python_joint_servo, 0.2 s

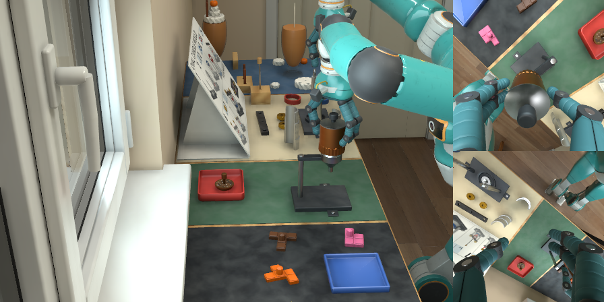R joints 135 86 -72 125 121 -98 -57, 379 -205 257, 1 0 -100, -64 77 0, 65, tips 0 -41 146, 12 41 147, -12 41 147. L joints 135 48 -82 113 -70 85 49, 401 8 176, -1 0 -100, 73 -69 0, 61, tips 0 40 146, 12 -38 147, -12 -39 146. Torso joints 359. Base. Camera 651 1365 836, -1 -89 -46, -100 2 -2
right.servo_j([2.355, 1.493, -1.262, 2.187, 2.110, -1.715, -0.996])
right.gripper.move(0.065)
right.move_thumb(0.000, -0.041, 0.146)
right.move_index(0.012, 0.041, 0.147)
right.move_middle(-0.012, 0.041, 0.147)
left.servo_j([2.353, 0.845, -1.423, 1.964, -1.219, 1.475, 0.852])
left.gripper.move(0.061)
left.move_thumb(0.000, 0.040, 0.146)
left.move_index(0.012, -0.038, 0.147)
left.move_middle(-0.012, -0.039, 0.146)
torso.move(0.359)
base.move(0.000, 0.000, 0.000)

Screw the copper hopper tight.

right.move_thumb(0.000, -0.042, 0.146)
left.servo_j([2.398, 0.848, -1.476, 1.964, -1.196, 1.439, 1.309])
left.move_middle(-0.012, -0.038, 0.147)
